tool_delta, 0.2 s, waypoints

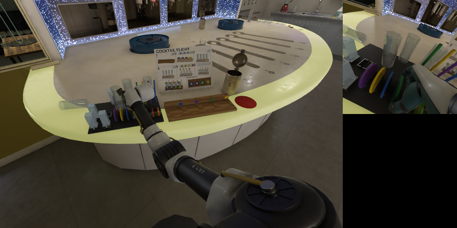R -210 536 620, -30 95 -7, -23 0 97, 51, tips 15 1 124, 15 90 125, 6 44 66, -10 41 58, -21 40 53. Base. Head -35 41. Camera 595, 0 67 74, 100 0 0

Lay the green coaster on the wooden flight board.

R509500469500500500485t500512500i501488500m500500498r500500499l500501499 B500500500 E501500
